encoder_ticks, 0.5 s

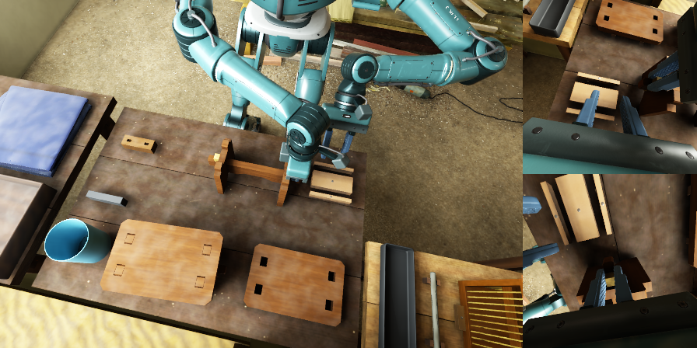R joints 85 -12 -89 50 -94 85 -28, 509 122 791, 1 5 -100, 100 0 1, 15. L joints 60 58 -72 134 -145 83 73, 447 205 810, 64 1 -77, 0 -100 -1, 35. Torso joints 261. Base. Camera 792 72 1397, -40 -6 -92, -20 98 3
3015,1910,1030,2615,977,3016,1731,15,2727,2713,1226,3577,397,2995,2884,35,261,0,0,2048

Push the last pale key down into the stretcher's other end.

3014,1909,1030,2614,977,3016,1730,27,2726,2713,1225,3577,395,2994,2884,35,262,0,0,2048
